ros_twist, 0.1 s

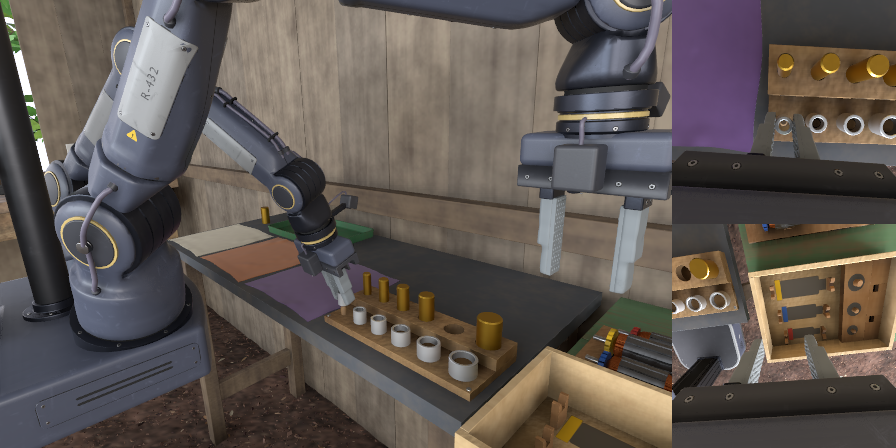R 359 -623 214, 0 0 -100, 0 -100 0, 47. L 381 -234 52, 34 0 -94, 0 -100 0, 19. Base. Camera -17 -752 359, 58 77 -26, 79 -62 -6

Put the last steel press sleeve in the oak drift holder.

right_twist: {linear: {x: 0.000, y: 0.000, z: 0.000}, angular: {x: 0.00, y: 0.00, z: 0.00}}
right_gripper: {position: 0.047}
left_twist: {linear: {x: -0.001, y: -0.001, z: -0.026}, angular: {x: 0.00, y: 0.00, z: 0.00}}
left_gripper: {position: 0.015}
cmd_vel: {linear: {x: 0.000, y: 0.000}, angular: {z: 0.00}}
